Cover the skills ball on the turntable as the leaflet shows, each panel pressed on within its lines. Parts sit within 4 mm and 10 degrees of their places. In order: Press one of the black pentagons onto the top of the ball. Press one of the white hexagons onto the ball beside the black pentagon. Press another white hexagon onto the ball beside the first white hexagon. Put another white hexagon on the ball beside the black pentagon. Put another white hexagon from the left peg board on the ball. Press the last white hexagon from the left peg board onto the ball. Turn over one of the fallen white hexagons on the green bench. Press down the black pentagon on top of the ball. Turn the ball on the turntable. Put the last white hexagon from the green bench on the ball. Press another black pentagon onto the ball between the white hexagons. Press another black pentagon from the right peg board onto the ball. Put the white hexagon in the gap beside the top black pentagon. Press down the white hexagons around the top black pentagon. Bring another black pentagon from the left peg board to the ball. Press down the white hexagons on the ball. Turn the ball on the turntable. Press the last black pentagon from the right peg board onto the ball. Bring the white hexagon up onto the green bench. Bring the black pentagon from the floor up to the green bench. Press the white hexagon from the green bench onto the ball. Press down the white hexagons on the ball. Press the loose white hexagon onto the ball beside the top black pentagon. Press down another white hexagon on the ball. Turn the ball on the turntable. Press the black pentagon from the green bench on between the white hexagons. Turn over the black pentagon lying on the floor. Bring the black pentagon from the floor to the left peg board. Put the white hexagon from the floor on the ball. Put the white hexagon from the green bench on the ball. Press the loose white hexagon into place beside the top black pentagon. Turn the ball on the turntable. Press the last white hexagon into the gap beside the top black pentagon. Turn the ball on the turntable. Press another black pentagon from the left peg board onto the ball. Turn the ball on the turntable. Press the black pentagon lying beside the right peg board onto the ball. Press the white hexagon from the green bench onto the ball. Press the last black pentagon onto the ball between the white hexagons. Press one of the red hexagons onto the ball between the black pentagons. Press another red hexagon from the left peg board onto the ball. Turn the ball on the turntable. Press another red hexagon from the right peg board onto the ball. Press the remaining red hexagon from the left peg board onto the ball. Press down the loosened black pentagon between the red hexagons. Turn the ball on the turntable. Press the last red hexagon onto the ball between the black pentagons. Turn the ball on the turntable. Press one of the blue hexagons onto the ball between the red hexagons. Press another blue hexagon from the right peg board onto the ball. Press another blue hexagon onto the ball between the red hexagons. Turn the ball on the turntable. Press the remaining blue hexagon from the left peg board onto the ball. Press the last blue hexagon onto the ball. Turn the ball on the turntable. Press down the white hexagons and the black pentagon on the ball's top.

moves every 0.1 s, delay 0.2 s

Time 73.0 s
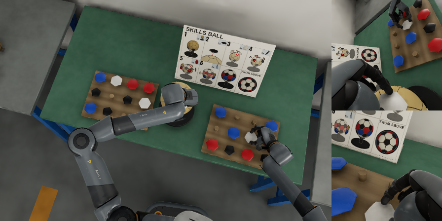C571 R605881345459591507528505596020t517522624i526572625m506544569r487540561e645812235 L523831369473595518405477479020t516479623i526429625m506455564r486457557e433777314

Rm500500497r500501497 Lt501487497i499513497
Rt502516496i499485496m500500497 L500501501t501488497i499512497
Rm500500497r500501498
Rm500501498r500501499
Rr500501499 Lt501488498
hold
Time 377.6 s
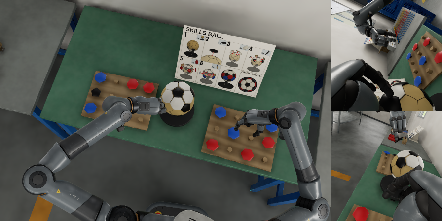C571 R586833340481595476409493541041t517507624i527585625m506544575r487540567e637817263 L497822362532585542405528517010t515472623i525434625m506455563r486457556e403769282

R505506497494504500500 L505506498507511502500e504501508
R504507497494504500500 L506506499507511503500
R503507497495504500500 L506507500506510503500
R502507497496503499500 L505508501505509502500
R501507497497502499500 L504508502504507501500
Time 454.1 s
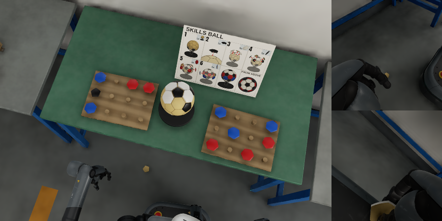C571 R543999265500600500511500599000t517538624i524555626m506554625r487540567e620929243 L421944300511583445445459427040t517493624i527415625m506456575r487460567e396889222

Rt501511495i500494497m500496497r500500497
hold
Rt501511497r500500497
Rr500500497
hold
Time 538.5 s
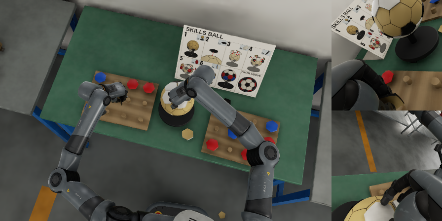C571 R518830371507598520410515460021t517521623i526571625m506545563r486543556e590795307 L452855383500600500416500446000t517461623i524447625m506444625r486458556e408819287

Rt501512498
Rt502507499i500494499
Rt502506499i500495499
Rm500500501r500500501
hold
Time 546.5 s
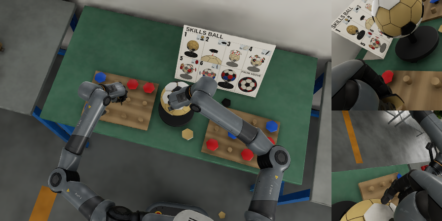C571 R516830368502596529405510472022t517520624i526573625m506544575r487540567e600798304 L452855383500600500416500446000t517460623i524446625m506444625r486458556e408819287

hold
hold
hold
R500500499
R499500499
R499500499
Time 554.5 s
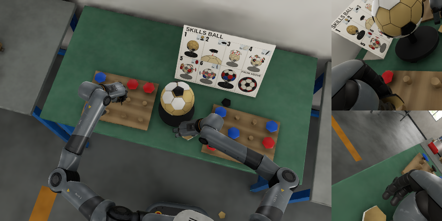C571 R527884350500599515400501497057t517510624i527584625m506583625r487540567e615823287 L452855383500600500416500446000t517460623i524446625m506444625r486458556e408819287

R500505500
R500504500499499500500
R499503500
R499501500499500500500
hold
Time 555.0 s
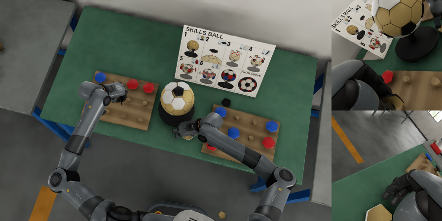C571 R526887350499599512400500495057t517510624i527584625m506583625r487540567e613825287 L452855383500600500416500446000t517460623i524446625m506444625r486458556e408819287

hold
hold
R500501500
R500502500
R500503500
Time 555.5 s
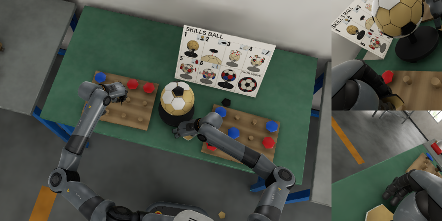C571 R526888350499599511400499495057t517510624i527584625m506583625r487540567e613825288 L452855383500600500416500446000t517460623i524446625m506444625r486458556e408819287

R500500500
hold
hold
hold
hold
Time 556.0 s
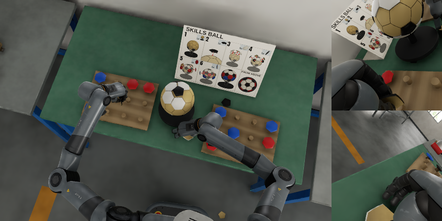C571 R526888350499599511400500495058t517510624i527584625m506583625r487540567e613825288 L452855383500600500416500446000t517460623i524446625m506444625r486458556e408819287

hold
Rt500501500
R501501500t500503500i500497500m500498500
R502501500t500504500i500498500
R502501500t500508500i500496500m500496500r500500497 Lt502490496
R503501500t501510499i500496500m500496499
R503501500t501506500i500498500m500498500r500500497
R503501500t501509499i500494499m500495499r500500497
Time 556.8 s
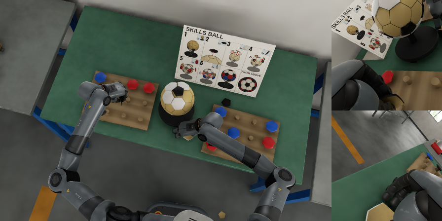C571 R527888350499599511400500495053t517512624i527582625m506581625r487540566e613825287 L452855383500600500416500446000t517460623i524446625m506444625r486458556e408819287

R503501500t500504500r500500497
R503501500t500507499i500494499m500494499r500500497
R503500500t500506499i500496500r500500497
R503500500
R502500500t501506499i500496500m500496500r500501497
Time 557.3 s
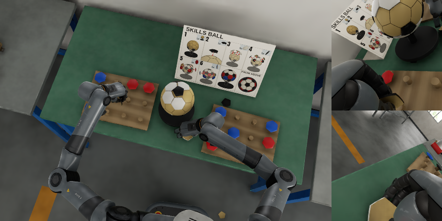C571 R528888350499599511400500495037t517522623i526575624m506575624r487540561e614825287 L452855383500600500416500446000t517460622i524446625m506444625r486458556e408819287

R503500500t501505500i500496500m500496500
R503500500t500505500i500496500m500496500
R503500500t500505500i500496500m500496500r500501499
R503500501t500505499i500496500m500496500
R503500501i500496500m500496500r500501499
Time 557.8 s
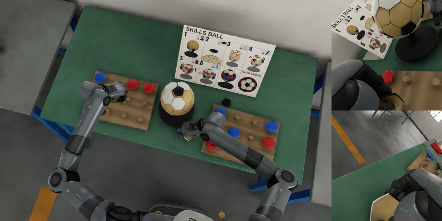C571 R530888350499599511400500495024t517529622i526570624m506569623r487541557e615824286 L452855383500600500416500446000t517460622i524446625m506444625r486458556e408819287

R503501500t500504499i500496499m500496499r500501499
R503501500t500504499i500496499
R503500500m500497500
R503500500t500498501i500500501m500500501r500500501
R503500500t500498501m500500501r500499502
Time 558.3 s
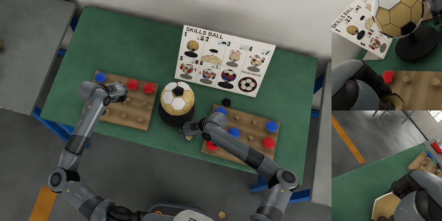C571 R532888351499599511400499495012t517535621i525564623m506564623r486543556e616824286 L452855383500600500416500446000t517460622i524446625m506444625r486458556e408819287

Rt500500501i500499500m500499500
Rt500503500i500497500m500498500
Rt500504499i500497499m500497499
Rt500505499i500497500m500497500r500501499
Ri500497499m500497499
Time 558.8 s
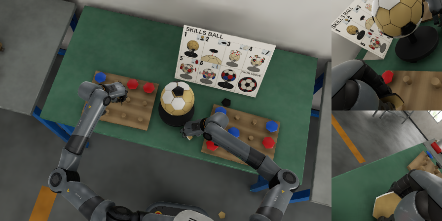C571 R533888351499599511400499495010t517535622i525562624m506562623r487542558e616824285 L452855383500600500416500446000t517460622i524446625m506444625r486458556e408819287

Ri500498500
R499500500
R497500500t500498501i500501501m500501501r500499503
R496500500t500493502i500503501m500504502r500497510
Rt500497501i500502500m500501501r500498509
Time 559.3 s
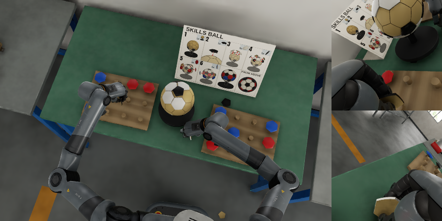C571 R533888351499599511400499495003t517540621i525559623m506559623r486543557e616824285 L452855383500600500416500446000t517460622i524446625m506444625r486458556e408819287

R501500499t500503500i500499500m500498500r500499503
R503500499t501508498i500497499m500496498r500500497
R503500500r500500497
Rt500505498i500497499m500497499r500500497
Ri500498500r500500497
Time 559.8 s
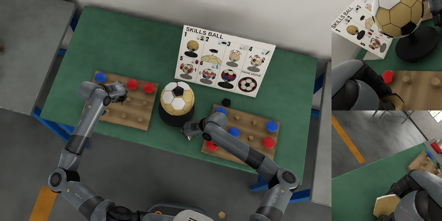C571 R532888351499599511400499495003t517539622i525559624m506559623r487540564e616824285 L452855383500600500416500446000t517460622i524446625m506444625r486458556e408819287

Rt500503499
Rr500500497
Ri500498499
Rt500504499r500501498
R500499500
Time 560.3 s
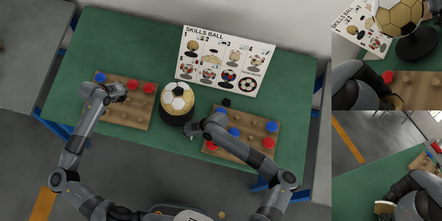C571 R532888351499599511400499495000t517541621i524558624m506557623r487540560e616824285 L452855383500600500416500446000t517460622i524446625m506444625r486458556e408819287

R500497500r500501499
R500495500t501504499i500498500r500501499
R499496499499500502500r500501499
R497498498499500504500r500501499
R495499496498500507500i500497499m500498500
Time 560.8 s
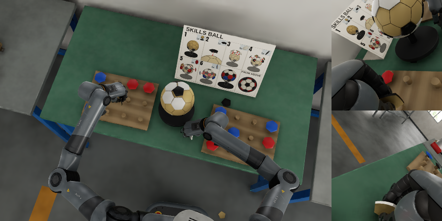C571 R532887351499599511400499495000t517541622i525558623m506557623r487541557e616824285 L452855383500600500416500446000t517460622i524446625m506444625r486458556e408819287

R493498495497501510500
R492497495496501512500m500497499
R491497494496501513500t500505499i500497499
R491498494496500513500
R491498494496500512500
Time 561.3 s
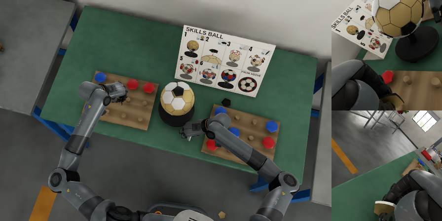C571 R529886348484599506401484497000t518541622i524557624m506557624r486542556e617827283 L452855383500600500416500446000t517460622i524446625m506444625r486458556e408819287

R492498495497501510500i500496499
R495498497498501507500t501506498
R497499498498500505500m500497499
R498500498
R499501499499500501500
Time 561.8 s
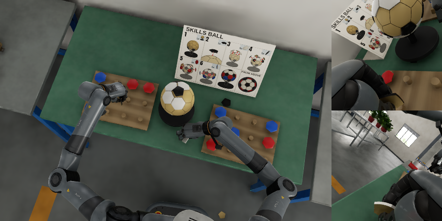C571 R524884346465594501406465499000t517541622i524557624m506556623r486542556e616833279 L452855383500600500416500446000t517460622i524446625m506444625r486458556e408819287

R500500500
hold
Lt501491497m500504498
hold
R500501500
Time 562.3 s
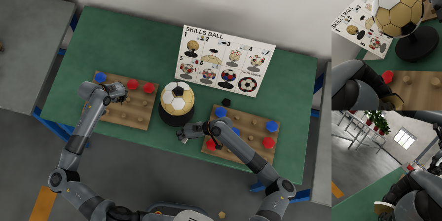C571 R523884345463593499407463500000t518541622i524557624m506556623r486542556e615834279 L452855383500600500416500446000t517460622i524446625m506444625r486458556e408819287

R500502500
R500503499
R500503499
R500502500
R500502500
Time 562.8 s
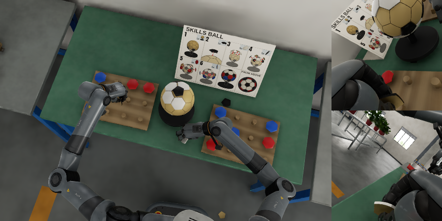C571 R523885345463593499407463500000t518541622i524557624m506556623r486542556e615834279 L452855383500600500416500446000t517460623i524446625m506444624r486458556e408819287

R500502500
R500502500
R500502500
R500502500
R500502500
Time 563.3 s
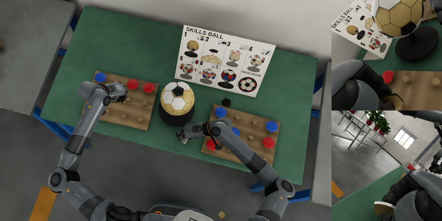C571 R523887345463593500407463500000t518541622i524557624m506556623r486542556e615834279 L452855383500600500416500446000t517460623i524446625m506444624r486458556e408819287

R500502500
R500502500
R500502500
R500502499
R500500500
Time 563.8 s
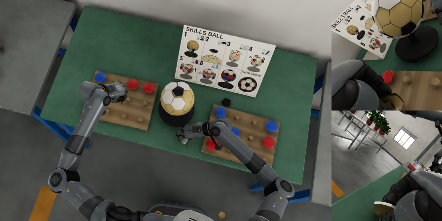C571 R523888345463593499407463500000t518541622i524557624m506556623r486542556e614835279 L452855383500600500416500446000t517460623i524446625m506444624r486458556e408819287

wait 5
R500499499t500504498i500497499m500498499
Rt500501500i500499500m500499500
R501499500t500499500i500501500m500501500
R502498500
R503498500t500499500i500501500m500502500
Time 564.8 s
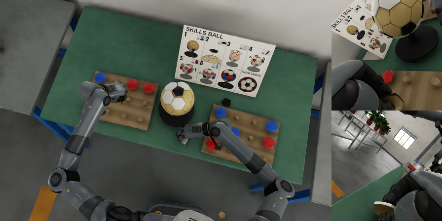C571 R523888345463593500407463500000t517540623i524558624m506556624r486542556e614835278 L452855383500600500416500446000t517460623i524446625m506444624r486458556e408819287

R503499500t500501500m500500499
R503499500t500498500i500503500m500503500
R503498500t500497500r500500501
R503498500t500490500i501508500m500508501r500499504
R503499500t500494501i500503501m500503501r500499505
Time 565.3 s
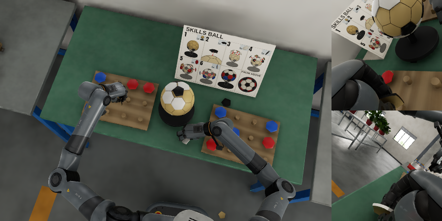C571 R525887345463593500407463500004t517539623i525560624m506559623r486542556e615835278 L452855383500600500416500446000t517460623i524446625m506444624r486458556e408819287

R502499500t499490501i501507501m500507501r500499505
R502498499t499495500i500503500m500503500r500499505
R503498499t500491500i501508500m500508500r500499505
R503499500t500498500i500501500m500501500
R503499500t500494500i501506500m500506500
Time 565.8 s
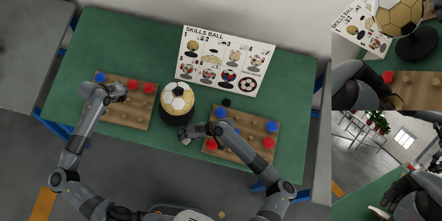C571 R526886345463593500407463500023t517528623i525568625m506567624r487541563e616834278 L452855383500600500416500446000t517460623i524446625m506444624r486458556e408819287

R503499500t500497500i500502500m500502500r500500501
R503499500t500492500i501508500m500508500
R503499500t500497500i500502500m500502500
R503499500t500493500i501507500m500506500
R503499500t500498500i500502500m500502500
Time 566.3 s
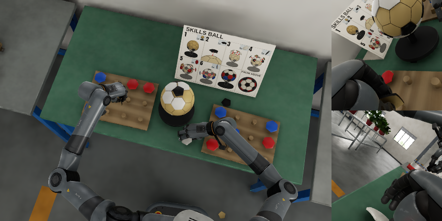C571 R528885345463593500407463500039t517520623i526575625m506574624r487540566e617834277 L452855383500600500416500446000t517460623i524446625m506444624r486458556e408819287

R502498500t500493500i501507500m500507500
R502498500t500498500i500502500m500502500
R503499500t500493500i501507500m500507500
R503498500t500490500i501509500m500509500
R504494500i501507500
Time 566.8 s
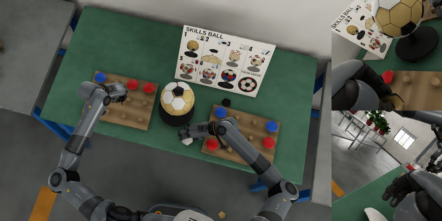C571 R529885345463593500407463500051t517514623i527581625m506580625r487540566e618833277 L452855383500600500416500446000t517460623i524446625m506444624r486458556e408819287

R505490500
R503484499
R501479499
R500475500
R500474500
